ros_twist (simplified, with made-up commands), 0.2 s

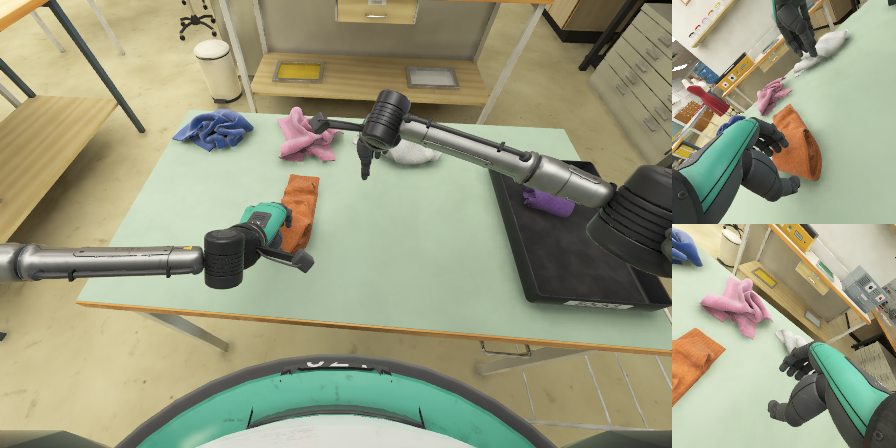R 545 -65 916, 0 0 -100, 100 -8 0, 47, tips 15 16 124, 21 77 125, 4 78 126, -12 78 122, -28 80 109. L 392 114 859, 18 -2 -98, -97 15 -18, 45, tips 15 -17 125, 21 -77 125, 4 -77 125, -12 -77 122, -28 -80 109. Base. Head 0 54. Camera 93 0 1370, 54 0 -84, 0 -100 0

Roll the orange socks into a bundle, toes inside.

right_twist: {linear: {x: 0.000, y: 0.000, z: 0.000}, angular: {x: 0.00, y: 0.00, z: 0.00}}
right_gripper: {position: 0.047}
right_thumb: {thumb_x: 0.000, thumb_y: 0.000, thumb_z: 0.000}
right_index: {index_x: 0.000, index_y: 0.000, index_z: 0.000}
right_middle: {middle_x: 0.000, middle_y: 0.000, middle_z: 0.000}
right_ring: {ring_x: 0.000, ring_y: 0.000, ring_z: 0.000}
right_little: {little_x: 0.000, little_y: 0.000, little_z: 0.000}
left_twist: {linear: {x: -0.001, y: 0.001, z: -0.081}, angular: {x: 0.00, y: 0.00, z: 0.00}}
left_gripper: {position: 0.046}
left_thumb: {thumb_x: 0.000, thumb_y: 0.000, thumb_z: 0.000}
left_index: {index_x: 0.000, index_y: 0.000, index_z: 0.000}
left_middle: {middle_x: 0.000, middle_y: 0.000, middle_z: 0.000}
left_ring: {ring_x: 0.000, ring_y: 0.000, ring_z: 0.000}
left_little: {little_x: 0.000, little_y: 0.000, little_z: 0.000}
cmd_vel: {linear: {x: 0.000, y: 0.000}, angular: {z: 0.00}}
head: {pan: 0.00, tilt: 0.00}
